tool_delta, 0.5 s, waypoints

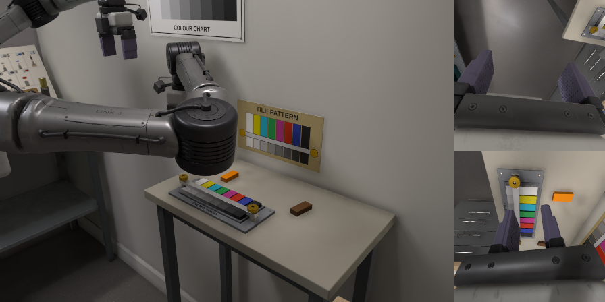R -102 301 856, 1 100 0, 49 0 87, 33. L -298 133 1016, 0 100 0, 73 0 -68, 94. Base. Camera 464, -1 39 92, 100 3 0

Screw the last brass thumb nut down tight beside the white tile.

done
